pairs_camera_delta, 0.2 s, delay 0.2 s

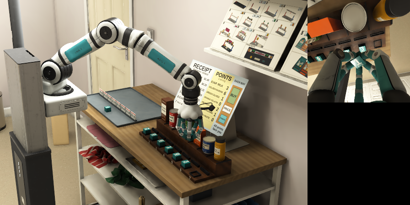R 154 140 1963, -1 93 36, -65 27 -71, 27, tips 0 -24 147, 22 -7 146, 11 17 146, -11 17 146, -19 -7 147. Base. Camera 1003, 0 -93 -36

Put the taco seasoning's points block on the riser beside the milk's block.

position x=+18 y=+86 z=-50 rotation rx=-0.4 ry=+17.4 rz=+6.2 grip=-15 thumb thumb_x=+0 thumb_y=+12 thumb_z=-6 index index_x=-12 index_y=+3 index_z=-5 middle middle_x=+0 middle_y=-11 middle_z=-4 ring ring_x=-1 ring_y=-13 ring_z=-5 little little_x=+14 little_y=+4 little_z=-7 | base forward=+0 left=+0 turn_left=+0.0
